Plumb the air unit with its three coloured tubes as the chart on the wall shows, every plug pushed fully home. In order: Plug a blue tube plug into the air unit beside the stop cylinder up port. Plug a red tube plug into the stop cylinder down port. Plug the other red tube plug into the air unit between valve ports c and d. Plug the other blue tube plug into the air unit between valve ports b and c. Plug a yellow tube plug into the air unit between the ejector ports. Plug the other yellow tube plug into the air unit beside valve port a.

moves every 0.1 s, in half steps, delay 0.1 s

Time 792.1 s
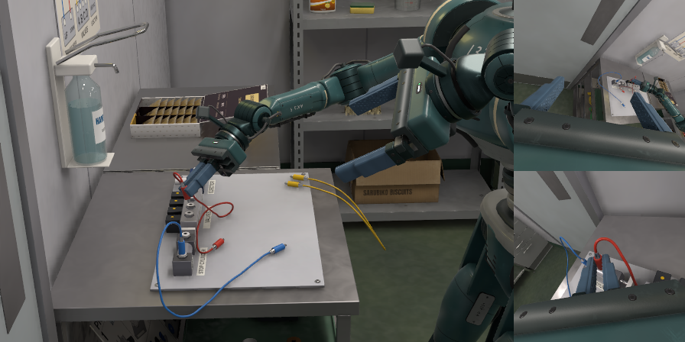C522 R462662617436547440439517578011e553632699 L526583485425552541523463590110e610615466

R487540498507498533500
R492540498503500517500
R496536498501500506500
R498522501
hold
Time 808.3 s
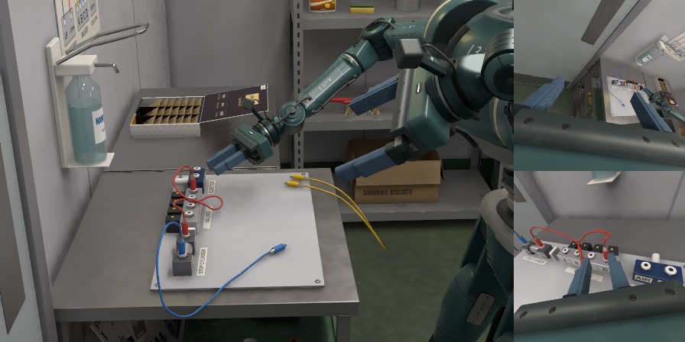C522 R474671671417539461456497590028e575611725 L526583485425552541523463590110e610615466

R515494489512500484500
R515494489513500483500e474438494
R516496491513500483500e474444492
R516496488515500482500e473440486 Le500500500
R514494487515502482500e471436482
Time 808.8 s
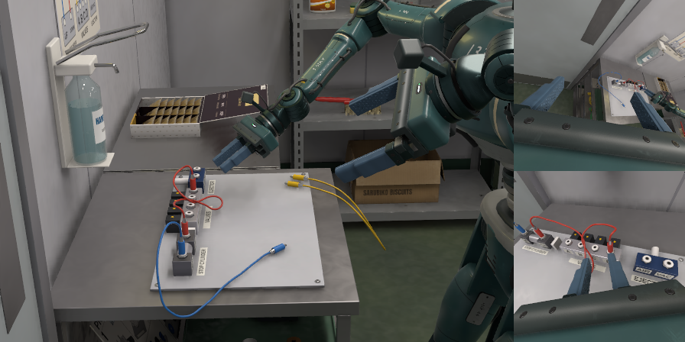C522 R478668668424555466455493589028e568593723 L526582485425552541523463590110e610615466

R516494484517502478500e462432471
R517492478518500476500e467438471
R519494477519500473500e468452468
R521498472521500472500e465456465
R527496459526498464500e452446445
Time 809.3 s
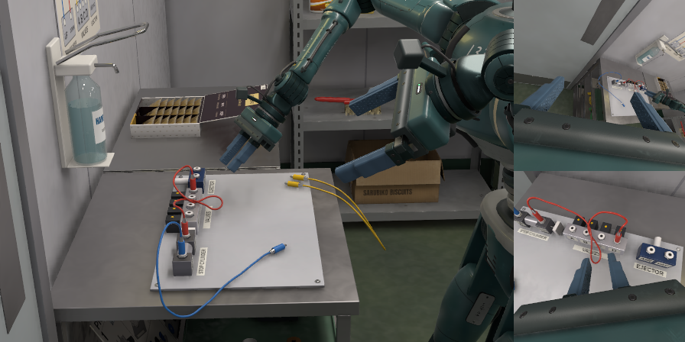C522 R482667663436573476454488588028e561581717 L526583485425552541523463590110e610615466

R533496446531498454500e441452430
R536498435532498451500e436478426
R538502427531496450500e433506425
R539506424530496448500e431530422
R540508421528496449500e433542412
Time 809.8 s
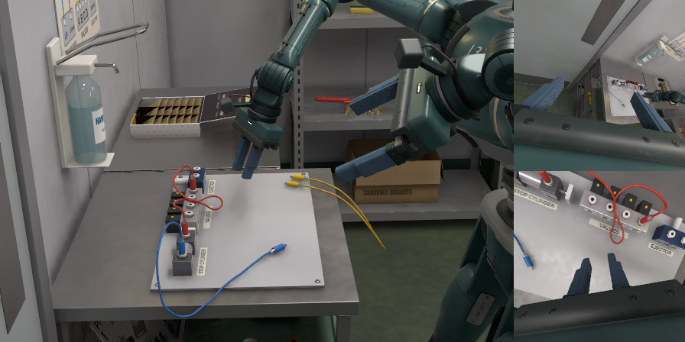C522 R491666648471596498446485583028e546573699 L526583485425552541523463590110e610615466

R540514421526496453500e438540397
R539518420526496453500
R538524418523496452500
R536530419521496453500
R531540431519498461500
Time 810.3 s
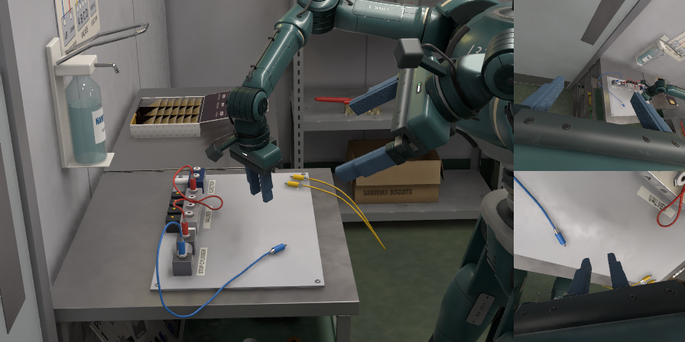C522 R502670626516596522437493577028e531584670 L526583485425552541523463590110e610615466

R527548443514498469500
R517548462508498482500
R509544479e504532459
R502528492e503516485
R499512498e502506499
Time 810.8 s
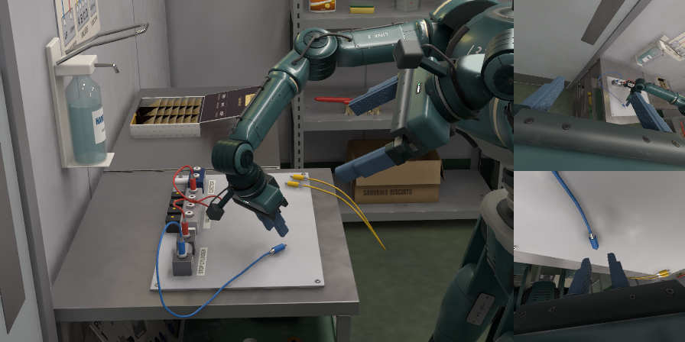C522 R508682612538586533434501575028e529600647 L526583485425552541523463590110e610615466

Re501496502
hold
hold
R501514497500502500500e502520503
R501526495e503534498
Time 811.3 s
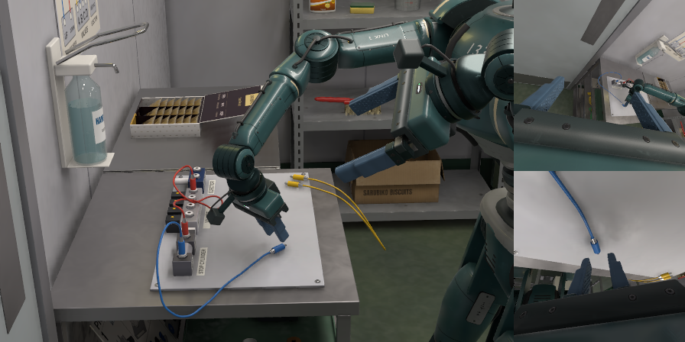C522 R508683612538587533434500575028e529601647 L526583485425552541523463590110e610615466

R501532497500502500500
R499530498
R499526498
R499516498
R500508500
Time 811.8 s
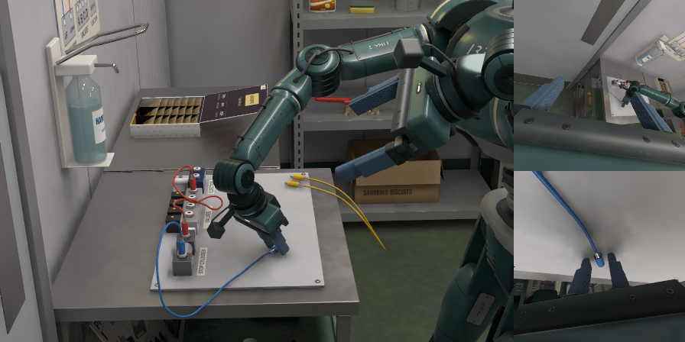C522 R508691611538586532435500576028e530608645 L526583485425552541523463590110e610615466

hold
hold
R500508500501500502472
hold
hold
hold
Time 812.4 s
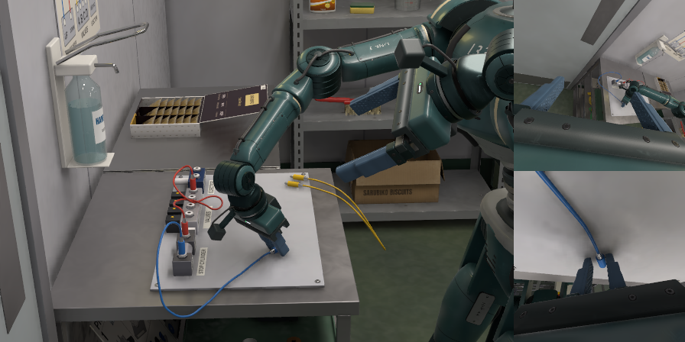C522 R509691611539586532435501576018e530609644 L526583484425552541523463590110e610616466

hold
hold
hold
hold
R495484507
R491458512499500503500
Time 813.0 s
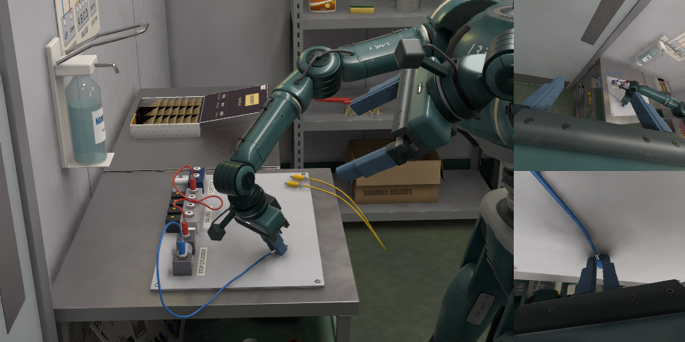C522 R508690611538586533435500576011e530608645 L526583484425552541523463590110e610615466

R483434519499502510500
R474422531498506520500e489430557
R461426541498508532500e499418570
R455434549495510540500e504426574
R448442553494512545500e513430578
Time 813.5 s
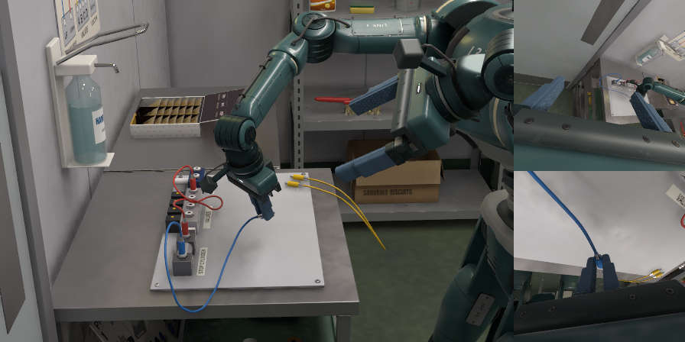C522 R500671620519594529441487580011e529590662 L526582485425552541523463590110e610615466

R444452555491512549500e520440578
R443460557490512550500e525454578
R442466555487512549500e528464576
R444476551483512549500e532474574
R444482551480512553500
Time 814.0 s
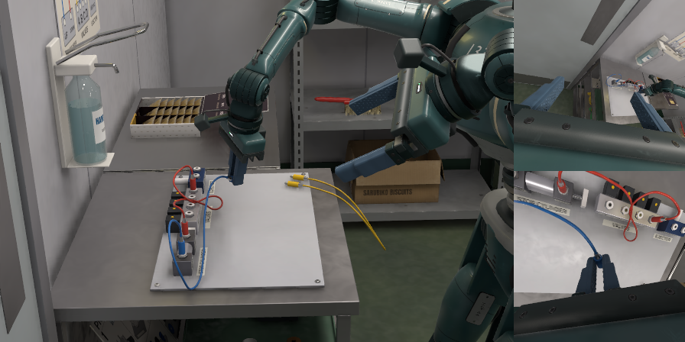C522 R484661635476595518461474588011e535578683 L526583485425552541523463590110e610615466

R445486548478512554500
R446492543476512554500
R449500539472512551500
R451508535469510550500
R456516528467506551500
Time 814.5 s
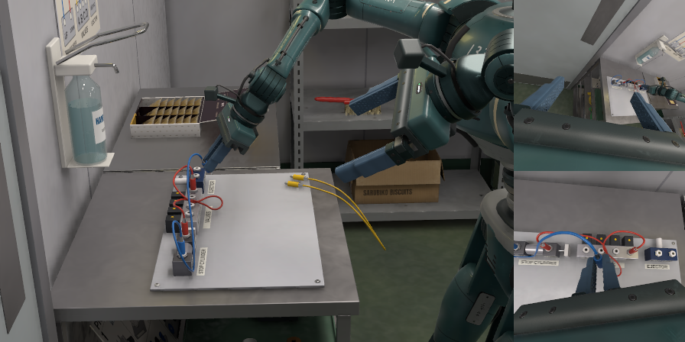C522 R471659646438578504482481597011e543581698 L526583485425552541523463590110e610615466

R460524523468504549500
R470536515474504538500
R478542510481502527500
R487544505488500516500
R493538504
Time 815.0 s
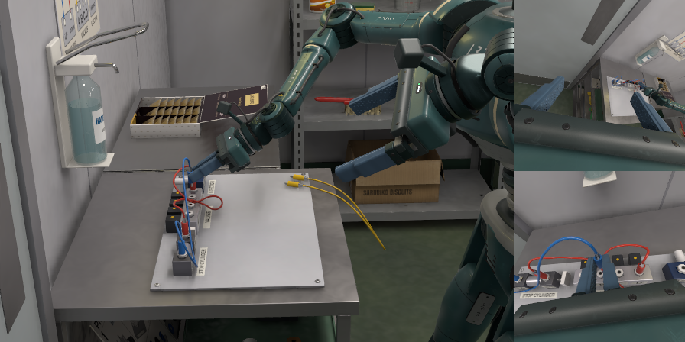C522 R463668651415552491489500599011e549600707 L526583485425552541523463590110e610615466

R497522499
hold
R500500500
hold
R500500500
R501502490499502503500
R501506478500502504500
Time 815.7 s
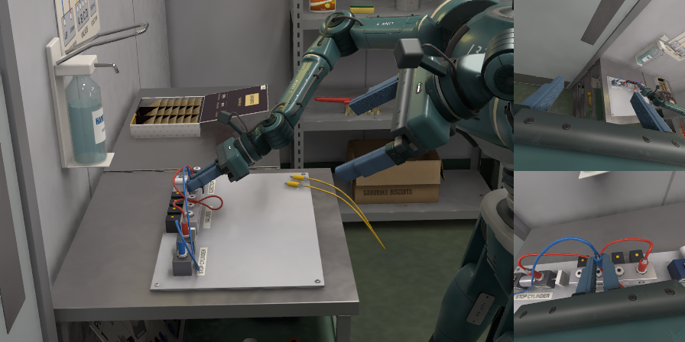C522 R462672651414551490489500599011e549604707 L526583485425552541523463590110e610615466

R502514483
R498520497501500502500
R493516511
R489506518
R497500506
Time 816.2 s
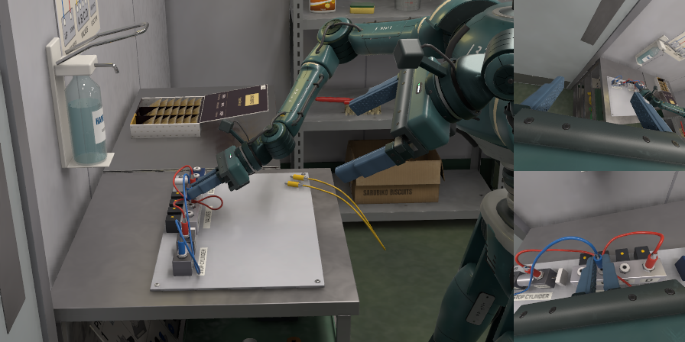C522 R461676650413549491489500599011e548608705 L526583485425552541523463590110e610615466

R507500492
R507500489
R503502494
R501504497
R500504500
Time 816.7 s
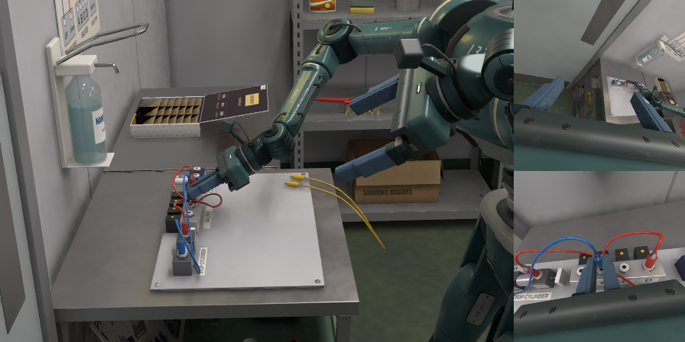C522 R462676649413549491489500599011e547608704 L526583485425552541523463590110e610615466

R500506500
R500510500
R499516503
R498520501501500497500
R498526501500500496500
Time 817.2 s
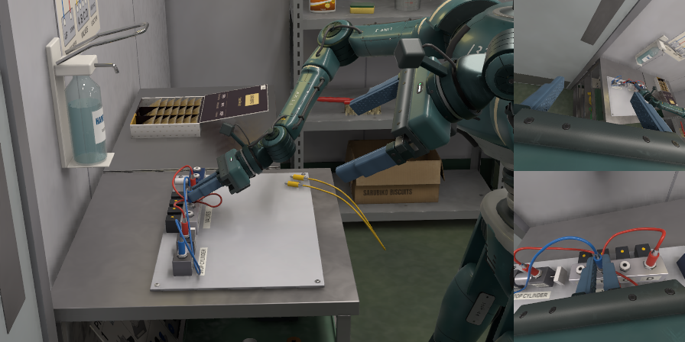C522 R462677648413548491489500599011e547609704 L526583485425552541523463590110e610615466

R498532501500500493500
R499534503
R501528502
hold
hold
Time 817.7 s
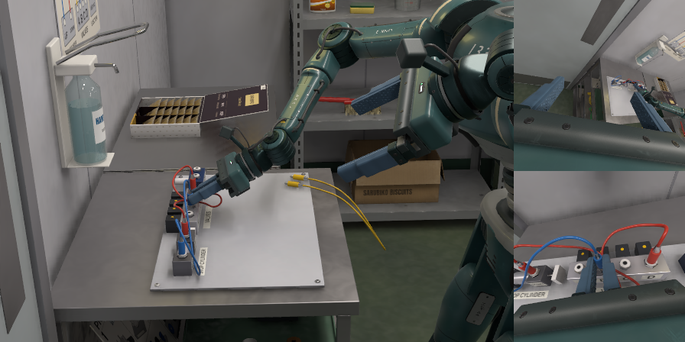C522 R462679648413549491489500599011e547610703 L527583484425552541523463590110e610616466

R501516502500500496500
R499506503499500498500
R498500501500500500500e497492499
R498498501
R498496501
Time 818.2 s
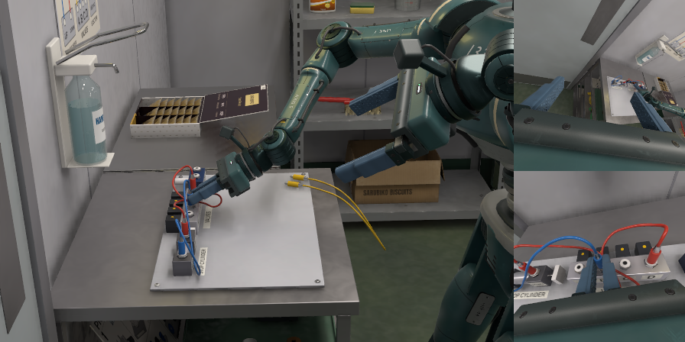C522 R462679648413549491489500599011e547609703 L526583485425552541523463590110e610615466

hold
hold
R500498500500500500517
R500500500
hold
hold
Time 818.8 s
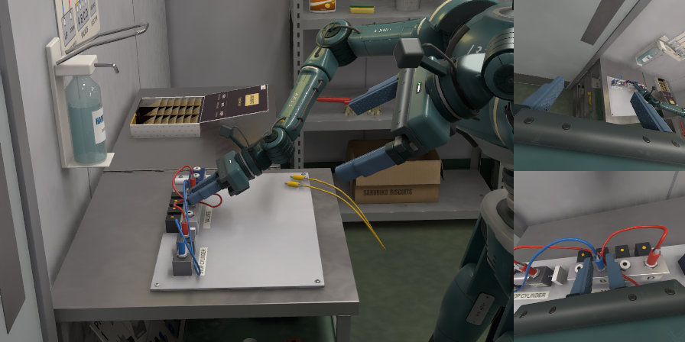C522 R462679649413549491489500599026e547609703 L526583485425552541523463590110e610615466

hold
hold
hold
R523490503
R543480507497502499500
R553472511486510496500
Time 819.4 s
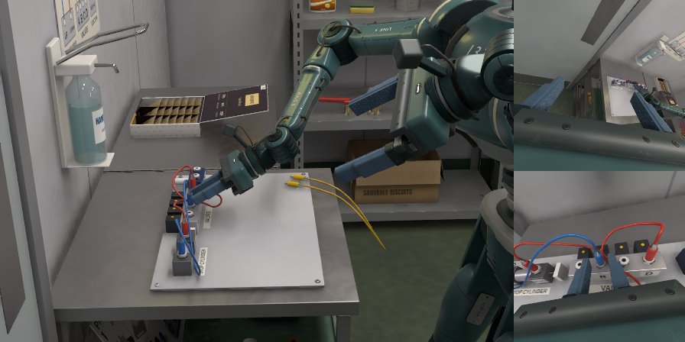C522 R467677649413549491490501599028e549608706 L526583485425552541523463590110e610615466

R554470513473518493500
R547476517460528491500
R538482517452534489500
R532486519449538488500
R528486521451540487500
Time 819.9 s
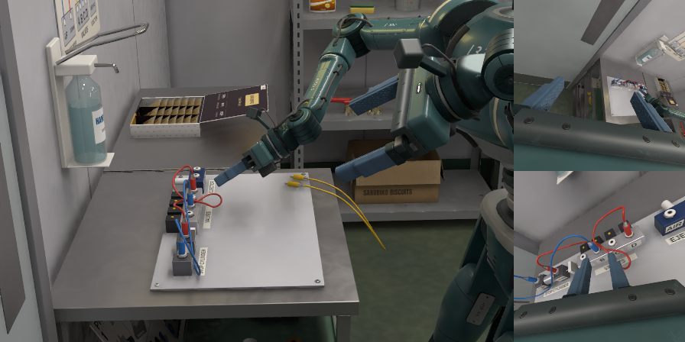C522 R479670654416554495518537591028e558608715 L526583485425552541523463590110e610615466

R528488521452540489500
R528490521450540490500e523496516
R528492525451542491500
R528492525453542490500
R529494527453544490500
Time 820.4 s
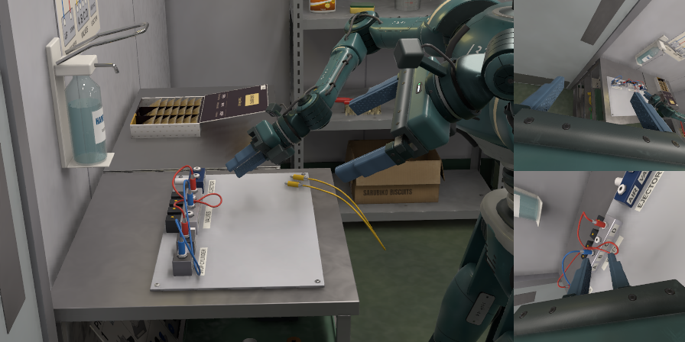C522 R487667660421562500553567552028e566607720 L526583485425552541523463590110e610615466

R528494528452544493500
R528496528455544494500
R529496530455546494500
R530498531455548494500
R530498531458546495500
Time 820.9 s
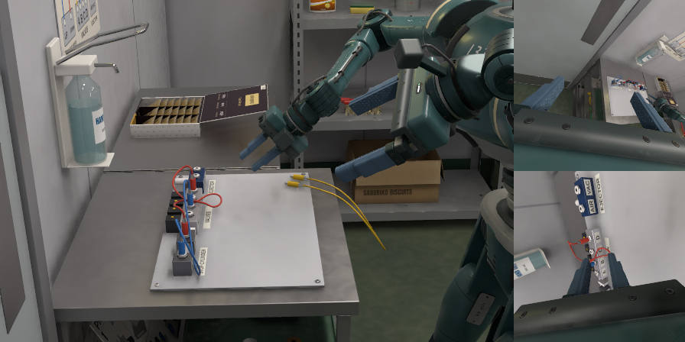C522 R494666667426567505567574499028e573607724 L526583485425552541523463590110e610615466

R531500533459548496500
R533502534457550497500
R532502535459550496500
R533504536460548498500
R534506538460550498500
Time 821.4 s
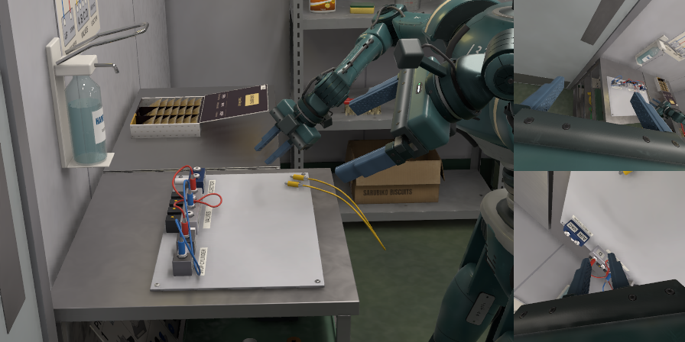C522 R503666678433573511552558437028e584605729 L526583485425552541523463590110e610615466

R535506535461550500500
R536510537462552499500
R535512540463552501500
R535514540463554501500
R537518539465554500500
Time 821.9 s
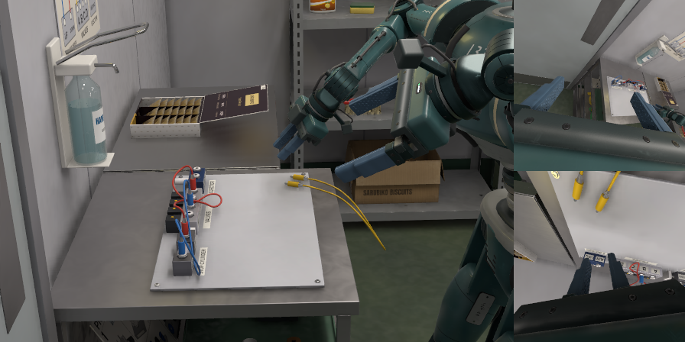C522 R512669687438577516516532407028e592601731 L526583485425552541523463590110e610615466

R538524541466552501500
R535528540467552503500
R532534535473546502500
R526540529479538503500
R518542519488522503500
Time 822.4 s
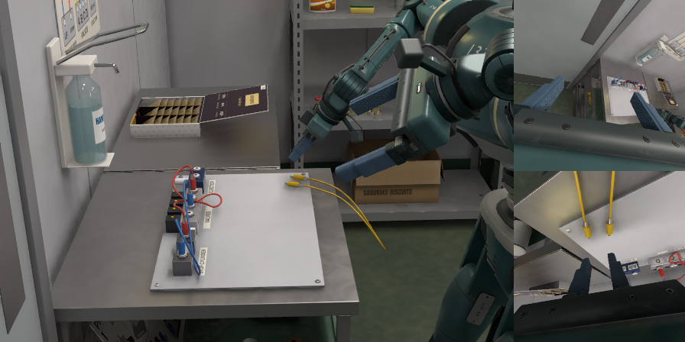C522 R521676697446581520470504405028e599597732 L526583485425552541523463590110e610615466

R512542512
R506526506
hold
hold
hold
hold
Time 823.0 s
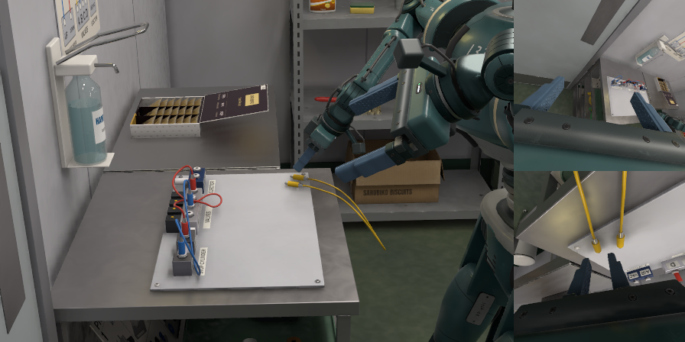C522 R524683700446582521464500407028e599598732 L526583485425552541523463590110e610615466

hold
R497500499
hold
R498500501
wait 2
R500512500500504500500
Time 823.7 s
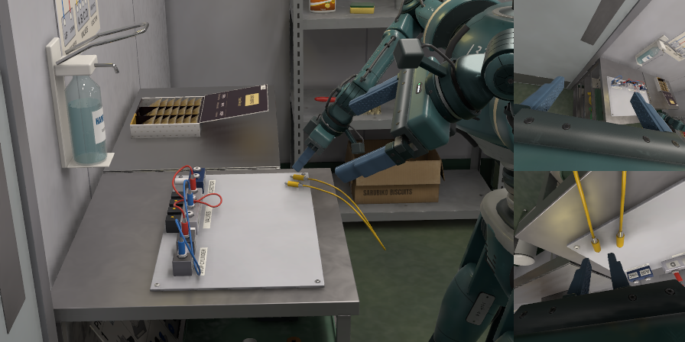C522 R523683700446582521464500407028e599598732 L526583485425552541523463590110e610615466

R499526503499506498500
R499532503
R501530502500502500500
R502524499
R500516500
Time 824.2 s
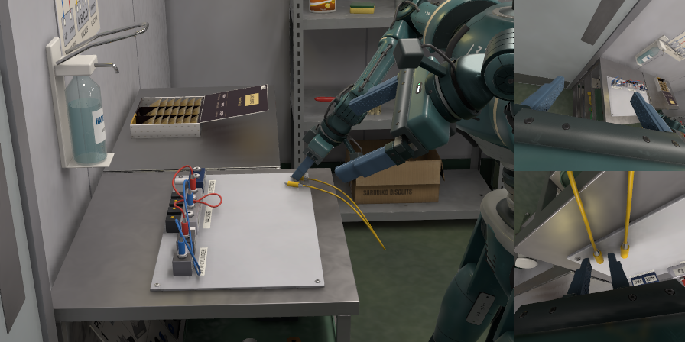C522 R523690700447582522461500408028e596602732 L526583485425552541523463590110e610615466

R500508500
hold
hold
R500506500499500498471
hold
hold
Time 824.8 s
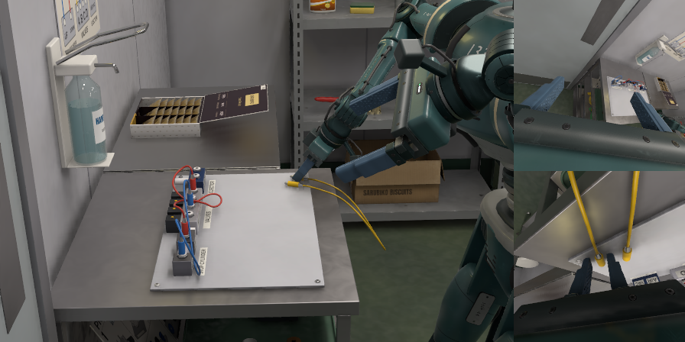C522 R524690701447582523461501408021e595602732 L526583485425552541523463590110e610615466

R499506494
hold
hold
hold
hold
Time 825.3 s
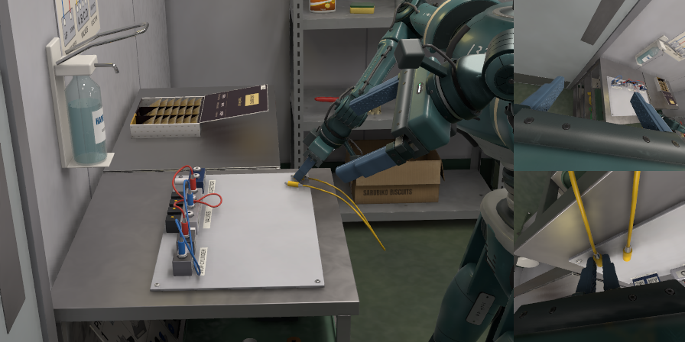C522 R524690701447582523461501408011e595602732 L526583485425552541523463590110e610616466

R495482496
R491456496497500502500
R478434499490510506500
R465428495480520509500
R450432494470528513500
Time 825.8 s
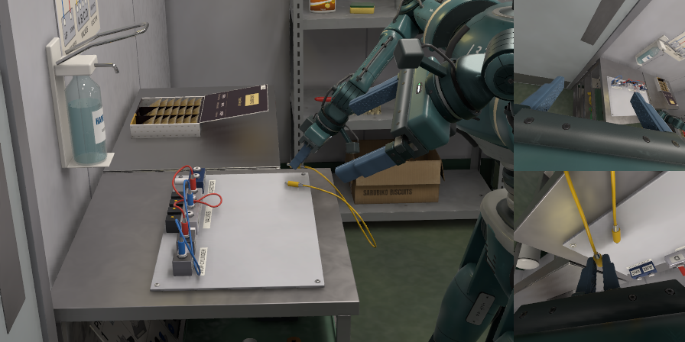C522 R520680700446582521457494410011e598599732 L526583485425552541523463590110e610615466

R445442493462532515500
R442452492458534515500
R440458493456536516500
R439466491455536514500
R439472491453538511500
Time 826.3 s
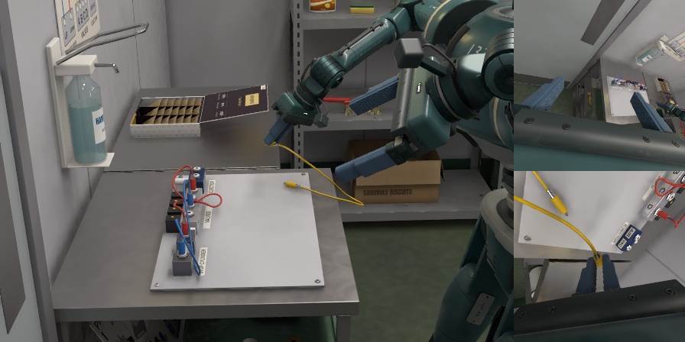C522 R503665697439579508433454441011e596598732 L526583485425552541523463590110e610615466

R440476493452538509500
R443478494452536509500
R444482491451536508500e473504497
R447486492450534506500
R447488492449534504500
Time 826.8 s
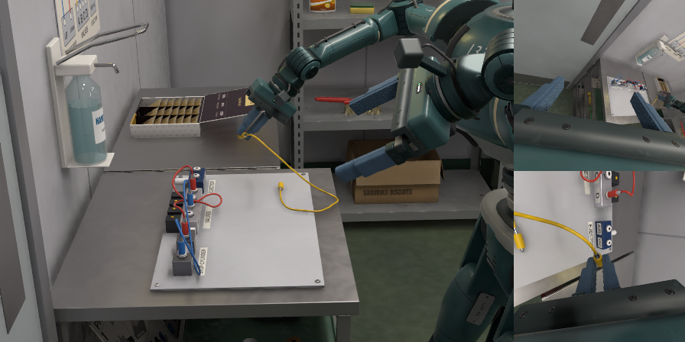C522 R487660695434575494425434494011e589600731 L526583485425552541523463590110e610615466

R451494491448536502500
R454496492448534502500
R456500491449532500500
R456502491447532496500
R458506492446532494500
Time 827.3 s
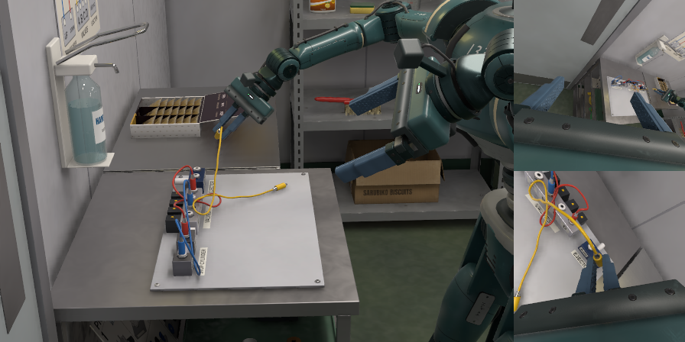C522 R475659693430569482431443544011e583604729 L526583485425552541523463590110e610615466

R461510493446532494500e475514489
R464514493446530494500e475512489
R466518494447528492500
R471524494450526490500
R477532492458522492500
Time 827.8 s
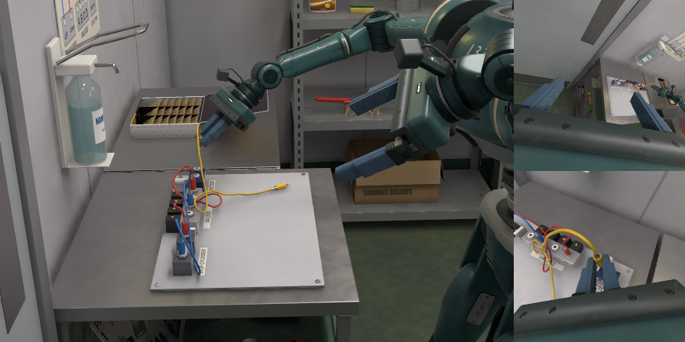C522 R465663691428562468447481583011e576608725 L526583485425552541523463590110e610615466

R483540494468516493500
R489542497484508496500
R495536499
R499520498500500500500
R500506500
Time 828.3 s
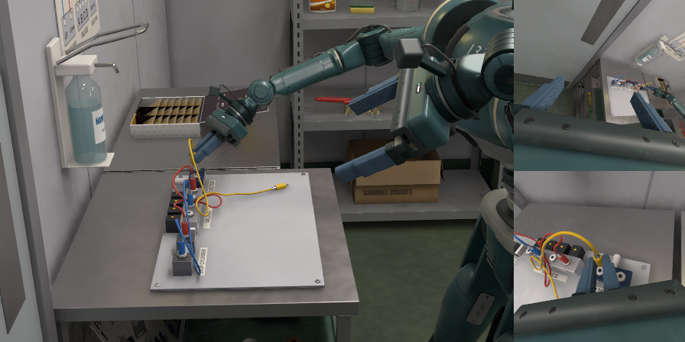C522 R462673690427558464456500590011e572616722 L526583485425552541523463590110e610615466

hold
hold
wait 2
R504506495
R507512492
R505516493
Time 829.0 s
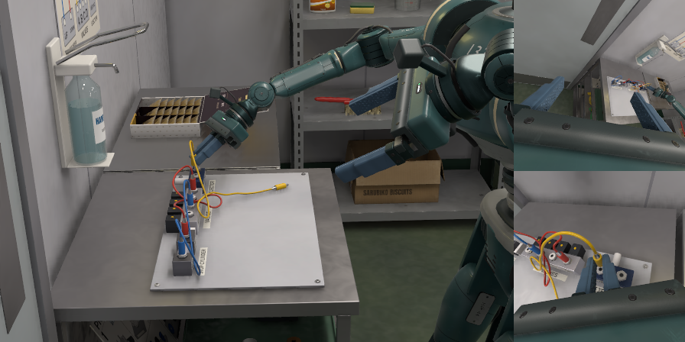C522 R463675689427558464456500590011e572616721 L526583485425552541523463590110e610615466

R502516496
R500514500
R500512500
R500514500
R500520500501500497500
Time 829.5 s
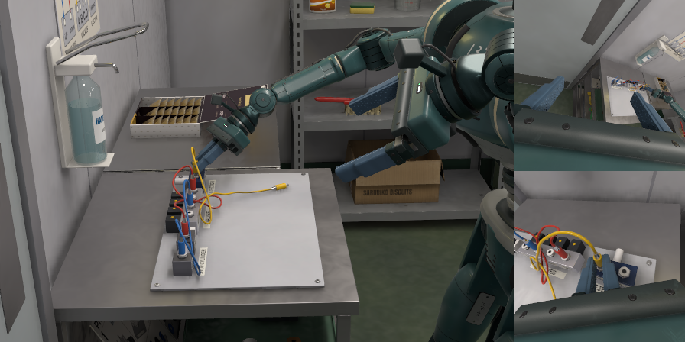C522 R463678689427558464456500590011e572618721 L526583485425552541523463590110e610615466

R500526500
R500530500501500495500
R500532500503500494500
R500532500
R500526500
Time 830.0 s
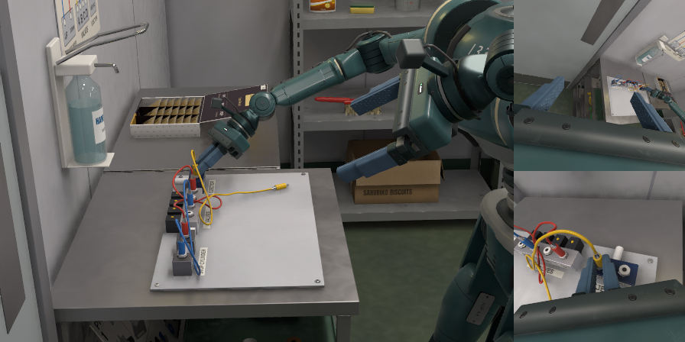C522 R463680689427558464456500590011e571620720 L526583484425552541523463590110e610616466

hold
hold
R500516500501498497500
R500506500500498500500
R500500500
R500496500
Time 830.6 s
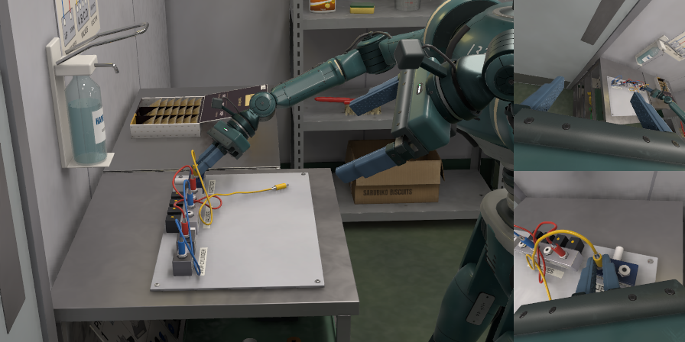C522 R463680689427558464455500589011e571620720 L526583485425552541523463590110e610616466

hold
hold
R500498500498500501517
R500500500
hold
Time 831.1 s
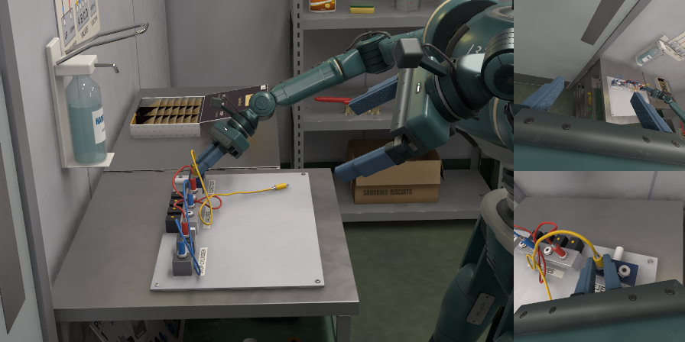C522 R463679689427558463455500589023e571620720 L526583485425552541523463590110e610615466

hold
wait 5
R502502499
hold
hold
hold
